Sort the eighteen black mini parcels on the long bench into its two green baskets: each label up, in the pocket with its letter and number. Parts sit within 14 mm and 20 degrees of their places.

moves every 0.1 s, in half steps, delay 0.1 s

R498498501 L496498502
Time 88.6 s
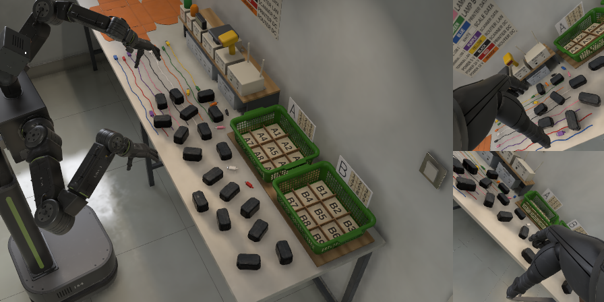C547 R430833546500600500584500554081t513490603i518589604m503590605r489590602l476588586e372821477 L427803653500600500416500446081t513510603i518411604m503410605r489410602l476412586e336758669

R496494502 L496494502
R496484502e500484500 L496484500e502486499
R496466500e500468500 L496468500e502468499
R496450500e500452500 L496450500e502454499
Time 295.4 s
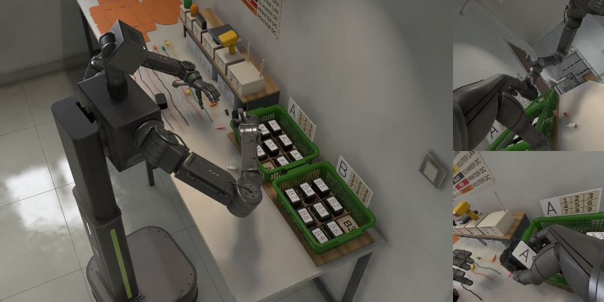C547 R523839607448557563583519552041t514511605i518565606m503565606r490565602l477563592e519811491 L483849643530572438453568556081t513514601i517407602m503407603r489407600l476408583e393805675

R561526465447500462500 L395548603559522524500
R560526460449500461500t499519497i499490498l501498500 L388544602555522519500
R559526457450500458500 L383540600549522517500e456458507
R557528453450500458500 L381536597546522515500
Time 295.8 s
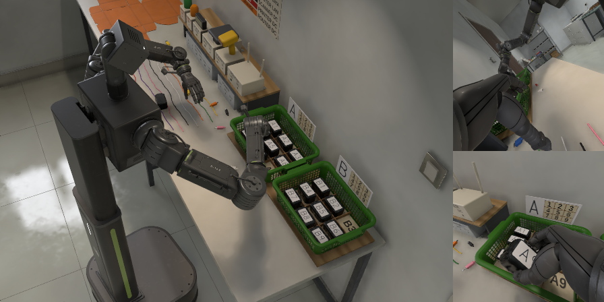C547 R535845599464584541587515546041t513511605i517565606m503565606r490565602l477563592e522807495 L463859662514592464454538580081t513514601i517407602m503407603r489407600l476408583e385797677

R554528452451500457500 L379532593543522514500
R551526454455500460500e510484520 L378530591539520511500
R544524459461498464500 L384528586536520509500
R538520465466498468500 L397524575530518507500
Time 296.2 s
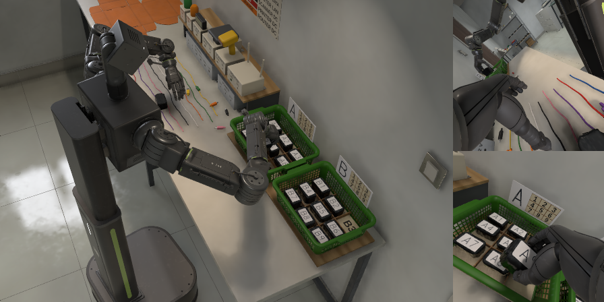C547 R545850591486598515590506544041t513511605i517565606m503565606r490565602l477562592e524804497 L442865680504599487463514592081t513514601i517407602m503407603r489407600l476408583e376792676

R528518472474498475500 L416520561524514508500
R522514477479500481500 L439514543519510506500
R514508484487500488500 L459508525
L479502511505504502500
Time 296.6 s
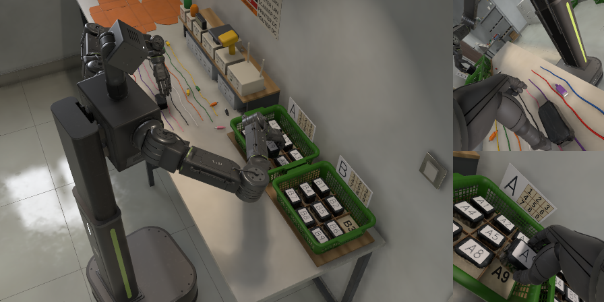C547 R550853586499600501590501544041t513511605i517565606m503565606r490565602l477562592e524804499 L429868690501600499469501595081t513514601i517407602m503407603r489407600l476408583e371791675

R500500496498500496500 L492500502
Rt498519496i500490498r500498500l501499500
hold
hold
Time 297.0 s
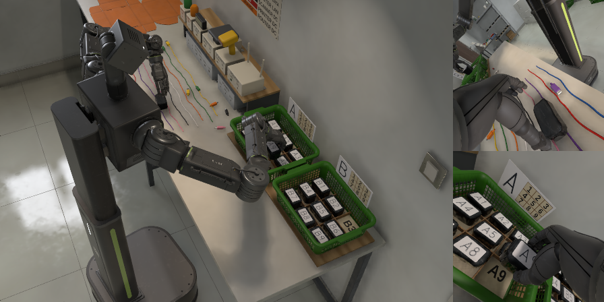C547 R550854586500600500590500544041t513510604i517564605m503565606r490565602l477563592e524804499 L428868690500600499470501595081t513514601i517407602m503407603r489407600l476408583e370791675

R499514498501498502500 L500516496
R501532497499496503500 L500538496
R501560497498494505500 L501566497
R501578497499492507500 L502582499502500499500
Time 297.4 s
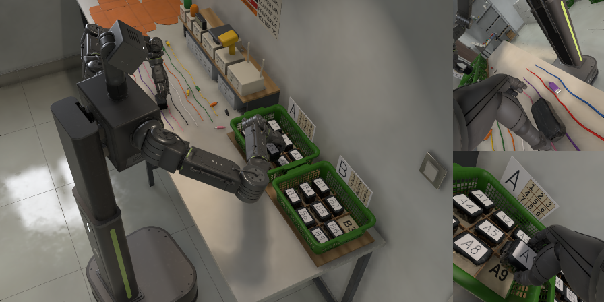C547 R550859586499600500589501546041t512510604i517564605m503564606r490565602l477563592e524806499 L428874690500600499469501595081t513514601i517407602m503407603r489407600l476408583e373793675

R501592497501492506500 L499580498
R501592497500494504500e492530511 L499564498t500497502i500503502m500503502r500502501l500506504
R498578496 L498538496t500492503i500509503m500508502r500508502l500510506
R498558496t500515498i500493499m500496499l500499500 L499518498t500488503i500512503m500512502r500511502l501512507
